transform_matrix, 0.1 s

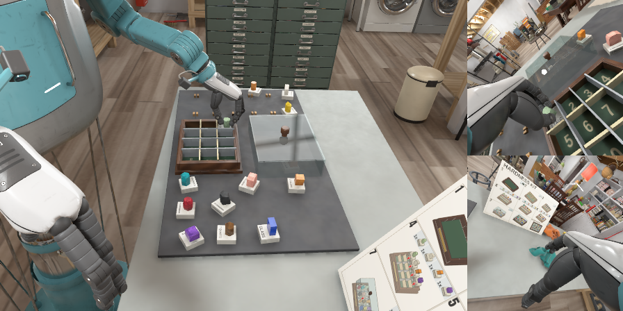R 484 -190 294, 0 0 -100, 100 0 0, 96, tips 15 -12 123, 21 106 124, 4 106 125. L 285 420 58, 0 -2 -100, -83 -56 1, 13, tips 15 -32 124, 21 -60 125, 4 -60 125. Base. Camera 721 -289 584, -40 68 -62, 85 52 2
right matrix: 0.000 1.000 -0.001 0.484 1.000 0.000 0.000 -0.190 0.000 -0.001 -1.000 0.294; gripper: 0.096; thumb: 0.015 -0.012 0.123; index: 0.021 0.106 0.124; middle: 0.004 0.106 0.125
left matrix: 0.560 -0.828 0.003 0.285 -0.828 -0.560 -0.015 0.420 0.014 0.006 -1.000 0.058; gripper: 0.013; thumb: 0.015 -0.032 0.124; index: 0.021 -0.060 0.125; middle: 0.004 -0.060 0.125
base: 0.000 0.000 0.000

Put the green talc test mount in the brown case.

right matrix: 0.000 1.000 -0.001 0.484 1.000 0.000 0.000 -0.190 0.000 -0.001 -1.000 0.295
left matrix: 0.561 -0.828 0.003 0.285 -0.828 -0.561 -0.015 0.420 0.014 0.006 -1.000 0.058; gripper: 0.000; thumb: 0.015 -0.037 0.123; index: 0.021 -0.056 0.124; middle: 0.004 -0.058 0.124
